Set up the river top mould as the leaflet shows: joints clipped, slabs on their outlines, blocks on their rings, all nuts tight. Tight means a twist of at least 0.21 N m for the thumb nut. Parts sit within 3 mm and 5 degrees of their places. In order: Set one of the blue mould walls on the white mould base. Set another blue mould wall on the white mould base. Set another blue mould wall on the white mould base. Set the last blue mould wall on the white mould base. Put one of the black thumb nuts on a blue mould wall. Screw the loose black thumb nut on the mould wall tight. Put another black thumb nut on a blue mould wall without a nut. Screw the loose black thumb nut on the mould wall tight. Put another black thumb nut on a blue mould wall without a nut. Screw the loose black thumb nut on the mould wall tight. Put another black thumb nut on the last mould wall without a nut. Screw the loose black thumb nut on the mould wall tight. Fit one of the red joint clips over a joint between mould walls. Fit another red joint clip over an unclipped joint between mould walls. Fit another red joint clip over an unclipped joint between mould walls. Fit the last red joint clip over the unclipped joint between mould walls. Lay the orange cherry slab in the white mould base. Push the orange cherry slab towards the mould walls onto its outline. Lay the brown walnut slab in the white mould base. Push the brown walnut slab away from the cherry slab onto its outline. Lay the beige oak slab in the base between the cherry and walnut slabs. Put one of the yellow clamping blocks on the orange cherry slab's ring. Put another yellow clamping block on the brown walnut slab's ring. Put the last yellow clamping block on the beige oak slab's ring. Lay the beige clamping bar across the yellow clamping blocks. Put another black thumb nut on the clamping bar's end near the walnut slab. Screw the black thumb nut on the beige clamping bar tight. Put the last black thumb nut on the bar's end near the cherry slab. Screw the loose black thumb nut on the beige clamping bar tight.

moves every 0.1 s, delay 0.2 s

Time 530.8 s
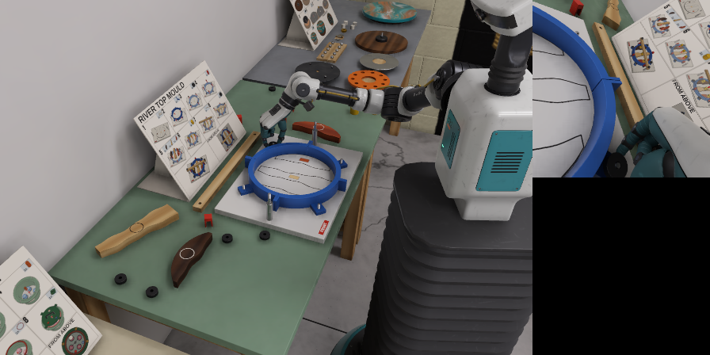C538 R503728594500600500407500462017t514524625i515569626m507545570r490542562l479541556e601685582

Rt486508500i513493500
Rt494509500i506492500
Rt503511499i498490498
Rt510513499i494487497
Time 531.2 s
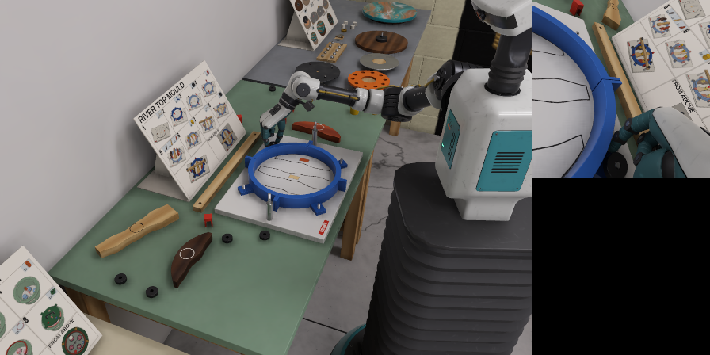C538 R503728594500600500407501462010t498529625i531564626m506545570r490542562l479541556e601685582

Rt512508499i494490497
Ri494491497
Rt511507499i494491497
Rt511508498i494491496
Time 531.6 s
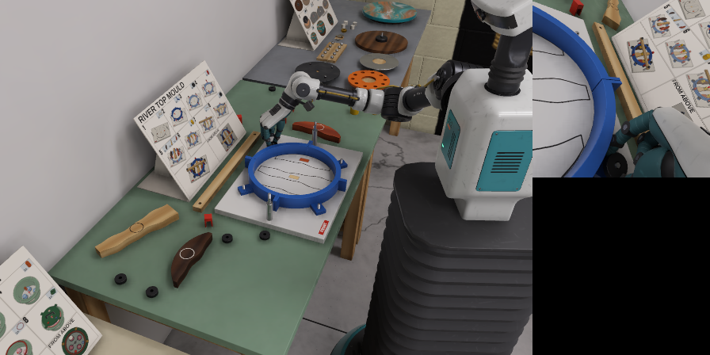C538 R503728594500600500407500462003t501534625i529559626m506545570r490542562l479541556e601685582

Rt511508498i493491496
Rt512509497i493490496
Rt512510497i493490496
Rt511512496i495489496
